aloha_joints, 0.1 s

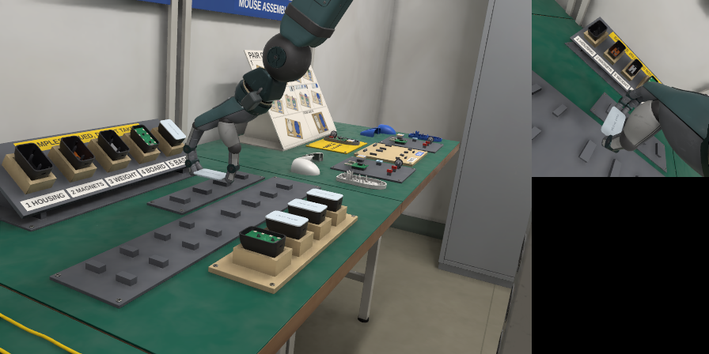R joints 90 56 93 -8 0, 74 -633 76, 0 -3 -100, 0 -100 3, 54, tips 15 10 124, 24 79 126, 6 79 126. Torso joints 730. Base. Camera 768 -170 310, -86 -44 -28, -48 88 8
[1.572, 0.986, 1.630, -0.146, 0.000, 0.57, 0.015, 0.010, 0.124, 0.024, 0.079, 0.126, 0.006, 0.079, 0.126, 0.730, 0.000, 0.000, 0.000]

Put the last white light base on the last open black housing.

[1.572, 0.884, 1.847, -0.254, 0.000, 0.41, 0.016, 0.017, 0.125, 0.024, 0.075, 0.125, 0.006, 0.076, 0.125, 0.729, 0.000, 0.000, 0.000]
